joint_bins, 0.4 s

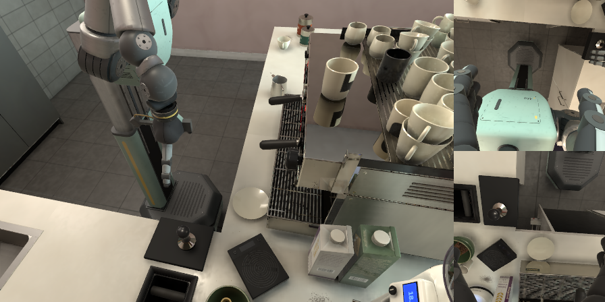R joints 160 -8 133 133 23 37 51, 337 -426 299, -4 -1 -100, -15 99 -1, 126, tips 0 -97 130, 23 95 133, 0 95 133, -23 95 133. L joints 162 3 -125 76 73 107 35, 333 -48 635, 0 0 -100, 0 -100 0, 126, tips 0 76 145, 23 -74 147, 0 -74 147, -23 -74 147. Torso joints 872. Camera 614 -862 844, -19 65 -74, 97 23 -5

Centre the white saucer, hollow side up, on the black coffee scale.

76 129 130 127 179 55 156 255 128 128 128 128 128 128 128 128 128 128 128 128 129 128 127 129 129 127 129 255 128 128 128 128 128 128 128 128 128 128 128 128 129
